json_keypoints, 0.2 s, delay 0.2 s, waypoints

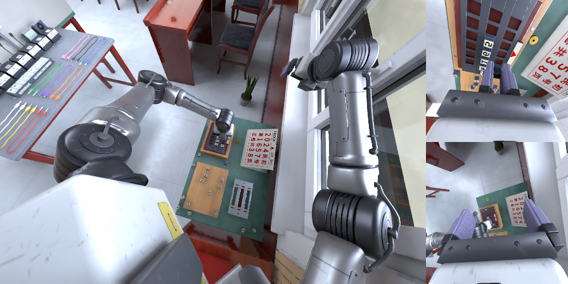R 633 206 517, 35 45 -82, 57 -80 -19, 94. L 416 298 145, 0 -1 -100, 75 -66 1, 16. Base. Head 57 68. Camera 191 48 874, 20 31 -93, 84 -54 0
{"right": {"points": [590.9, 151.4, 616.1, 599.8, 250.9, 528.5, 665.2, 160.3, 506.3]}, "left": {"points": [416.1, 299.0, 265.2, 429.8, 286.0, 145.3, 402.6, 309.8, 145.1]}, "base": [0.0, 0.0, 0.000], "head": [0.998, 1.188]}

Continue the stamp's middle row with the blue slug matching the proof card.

{"right": {"points": [591.4, 151.6, 617.2, 600.2, 251.0, 529.4, 665.3, 160.1, 507.1]}, "left": {"points": [440.1, 354.5, 265.2, 449.3, 343.7, 145.2, 431.2, 363.9, 145.1]}, "base": [-0.3, -0.4, 0.000], "head": [0.990, 1.187]}
